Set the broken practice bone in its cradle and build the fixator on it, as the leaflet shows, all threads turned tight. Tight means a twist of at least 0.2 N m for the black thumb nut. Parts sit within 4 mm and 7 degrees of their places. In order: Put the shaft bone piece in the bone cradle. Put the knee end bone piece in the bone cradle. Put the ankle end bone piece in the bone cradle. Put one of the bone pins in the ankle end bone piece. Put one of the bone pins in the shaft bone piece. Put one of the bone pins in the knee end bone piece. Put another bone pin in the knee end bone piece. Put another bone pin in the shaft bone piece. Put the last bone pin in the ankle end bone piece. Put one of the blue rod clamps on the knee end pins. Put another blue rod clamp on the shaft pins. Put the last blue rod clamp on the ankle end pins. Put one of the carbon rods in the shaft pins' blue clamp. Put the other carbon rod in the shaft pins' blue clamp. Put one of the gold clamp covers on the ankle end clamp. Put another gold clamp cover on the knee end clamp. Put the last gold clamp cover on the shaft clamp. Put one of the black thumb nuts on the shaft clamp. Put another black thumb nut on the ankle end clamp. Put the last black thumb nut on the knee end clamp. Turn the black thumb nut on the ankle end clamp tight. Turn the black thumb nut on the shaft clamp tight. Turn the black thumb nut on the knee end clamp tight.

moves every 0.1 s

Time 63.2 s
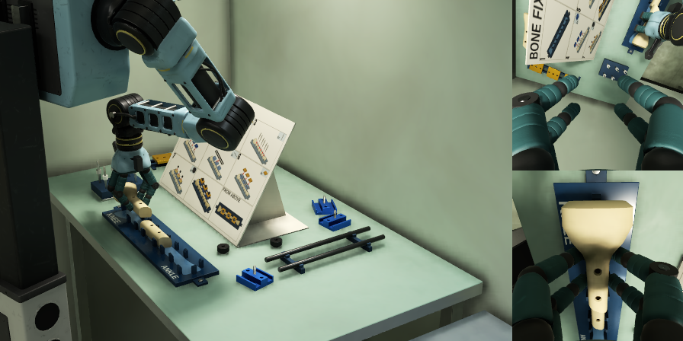C522 R431691663502600499585499552024t519480630i519520630m481518630r481482630e487626613 L445605710500600500436500423042t519529631i519471631m481471631r481528631e370540723

R500507499
R500506498e497504497
R500506498
R501506497
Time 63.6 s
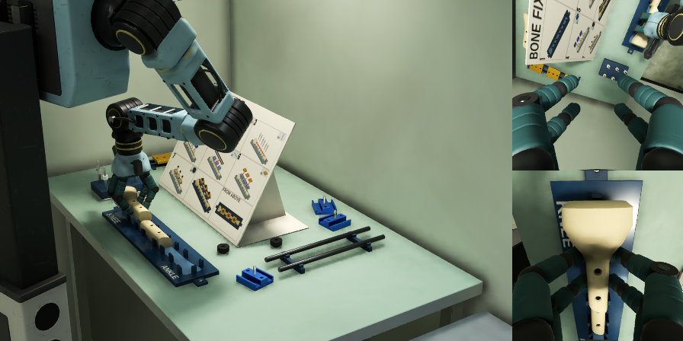C522 R431693663502600499585499553024t519480630i519520630m481518630r481482630e486627613 L445605710500600500436500423042t519529631i519471631m481471631r481528631e370540723

R501506497
R501507497
R500508498
R500509499
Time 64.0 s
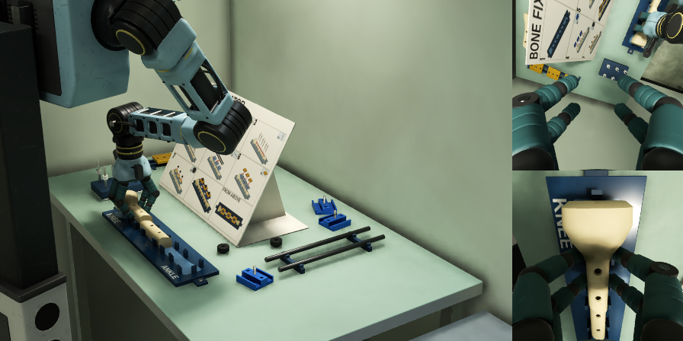C522 R432696662502600499585498553024t519480630i519520630m481518630r481482630e486627612 L445605710500600500436500423042t519529631i519471631m481471631r481528631e370540723

R499508499
R500507499
R500505499
hold
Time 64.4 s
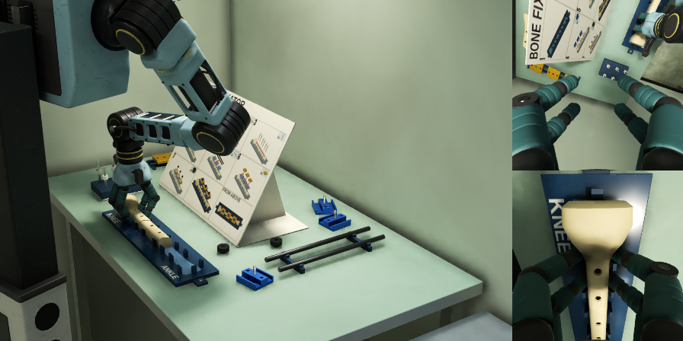C522 R432698663502600499585498553024t519480630i519520630m481518630r481482630e485627612 L445605710500600500436500423042t519529631i519471631m481471631r481528631e370540723

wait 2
Rt500510497i500481492m500483493r500516494 Lt500501500i500499500m500499500r500502500
Rt500501500i500500499m500501500r500501500
Rt500498500i500502500m500502500r500498500
Rt500496500i500504500m500504500r500496500 Li500499500
